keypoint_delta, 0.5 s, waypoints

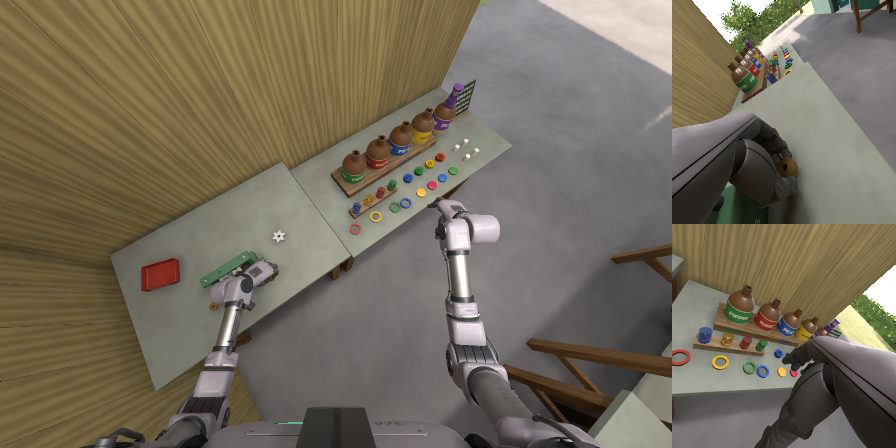R 350 734 299, 0 100 0, 0 0 100, 96, tips 15 -12 123, 26 105 124, 5 106 125, -16 106 122, -40 102 103. L -268 934 127, 0 100 0, -65 0 -76, 22, tips 15 -30 124, 22 -67 125, 5 -67 125, -12 -62 122, -32 -64 109. Base. Camera 954, 0 93 36, 100 0 0

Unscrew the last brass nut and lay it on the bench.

R499500500500501500500501500 L500503500509500511491500489t502487496i499509498m500505498r500500500l500500500 B500500500
